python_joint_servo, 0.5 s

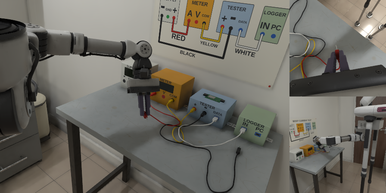R joints -68 90 98 89 60 86 98, 702 122 81, -23 -45 -86, -90 44 1, 11. Torso joints 627. Base. Camera 202 -355 500, 64 62 -46, 72 -68 9
arm.servo_j([-1.181, 1.569, 1.705, 1.555, 1.040, 1.506, 1.703])
arm.gripper.move(0.011)
torso.move(0.627)
base.move(0.000, 0.000, 0.000)

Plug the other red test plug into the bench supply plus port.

arm.servo_j([-1.334, 1.590, 1.727, 1.546, 1.035, 1.235, 1.282])
arm.gripper.move(0.000)
